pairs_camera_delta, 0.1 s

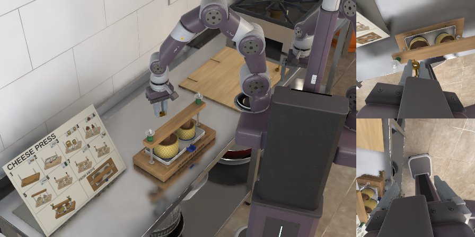R 470 -157 1844, 0 77 64, 96 18 -21, 94. L -67 -23 1754, 1 76 65, 89 -30 34, 19. Base. Camera 1361, 0 -77 -64

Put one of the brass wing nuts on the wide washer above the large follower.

R: position x=-1 y=+0 z=+0 | L: position x=-39 y=+17 z=-20 rotation rx=-0.5 ry=-0.2 rz=+0.4 grip=-19
